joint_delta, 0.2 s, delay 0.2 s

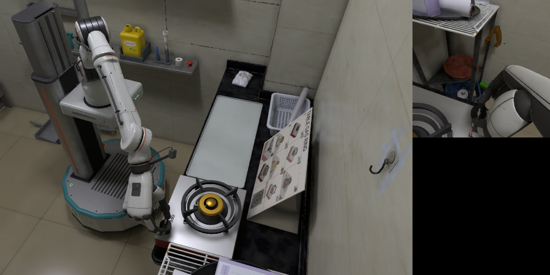R joints 43 35 84 -28 28 64, 639 -524 133, 40 10 -91, 4 -100 -9, 15, tips 18 44 175, 22 95 178, 9 64 89, -14 61 80, -31 59 72. Torso joints 479. Camera 913 -974 1060, -21 67 -71, 94 33 3

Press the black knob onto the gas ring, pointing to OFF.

R491508509435492588485t509547479i510445473m500499500r500500500l501500500
